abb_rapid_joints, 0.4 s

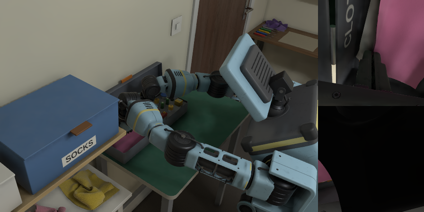R joints 134 -6 -96 36 91 -81 -35, 716 -4 35, 24 1 -97, 95 -21 23, 9. L joints 133 9 -94 42 80 -84 -68, 753 160 35, 27 15 -95, -95 22 -24, 2. Torso joints 244. Base. Camera 201 1046 966, 30 -75 -59, -91 -41 6
T_ROB_R: MoveAbsJ [134.3,-5.7,-95.8,36.4,90.9,-81.4,-35.4], vmax, fine, tool0;
T_ROB_R: g_MoveTo 9.1;
T_ROB_L: MoveAbsJ [133.1,8.5,-94.1,41.9,80.3,-84.2,-67.9], vmax, fine, tool0;
T_ROB_L: g_MoveTo 1.9;
Set_torso [244.3];
Set_base [0.0,0.0,0.0];

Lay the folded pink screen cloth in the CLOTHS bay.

T_ROB_R: MoveAbsJ [134.3,-6.4,-95.6,34.5,90.8,-81.5,-36.6], vmax, fine, tool0;
T_ROB_R: g_MoveTo 12.6;
T_ROB_L: MoveAbsJ [133.0,7.3,-93.8,39.5,80.4,-84.1,-69.6], vmax, fine, tool0;
T_ROB_L: g_MoveTo 16.9;
Set_base [0.0,-0.1,0.0];
